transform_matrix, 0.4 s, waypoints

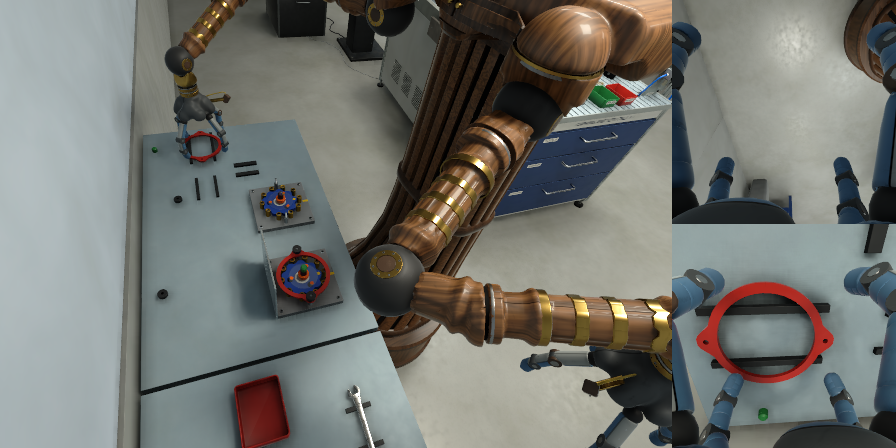R 575 -527 901, -6 8 -99, 83 56 0, 155, tips 0 -87 179, 88 0 179, 0 88 179, -89 0 178. L 211 686 1111, 0 0 -100, 50 -87 0, 195, tips 0 110 179, 110 0 179, 0 -110 179, -110 0 179. Base. Camera 744 600 1763, -37 -53 -77, -87 48 9
right matrix: -0.556 0.829 -0.059 0.575 0.825 0.559 0.082 -0.527 0.101 -0.003 -0.995 0.901; gripper: 0.155; thumb: 0.000 -0.087 0.179; index: 0.088 0.000 0.179; middle: 0.000 0.088 0.179; ring: -0.089 0.000 0.178
left matrix: 0.868 0.497 0.001 0.211 0.497 -0.868 0.003 0.686 0.003 -0.002 -1.000 1.111; gripper: 0.195; thumb: 0.000 0.110 0.179; index: 0.110 0.000 0.179; middle: 0.000 -0.110 0.179; ring: -0.110 0.000 0.179
base: 0.000 0.000 0.000

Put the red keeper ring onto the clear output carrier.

right matrix: -0.559 0.829 -0.005 0.586 0.829 0.559 0.005 -0.549 0.007 -0.001 -1.000 0.899; gripper: 0.156; thumb: 0.000 -0.088 0.179; ring: -0.088 0.000 0.179
left matrix: 0.871 0.491 0.000 0.212 0.491 -0.871 0.002 0.685 0.001 -0.002 -1.000 1.112
base: 0.000 0.000 0.001
